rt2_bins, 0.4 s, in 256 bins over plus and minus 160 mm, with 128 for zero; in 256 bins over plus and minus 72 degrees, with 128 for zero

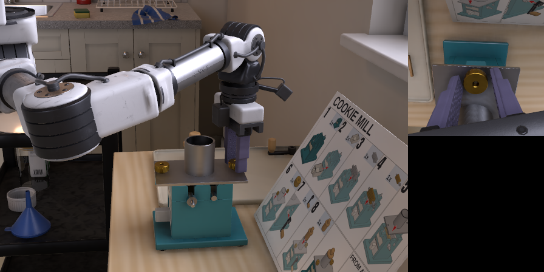R 597 -257 146, 0 0 -100, -9 -100 0, 34. Base. Camera 87 -1064 554, 45 82 -35, 88 -47 2

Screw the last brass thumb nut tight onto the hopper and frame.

0 128 128 128 128 128 128 200 128 128 128
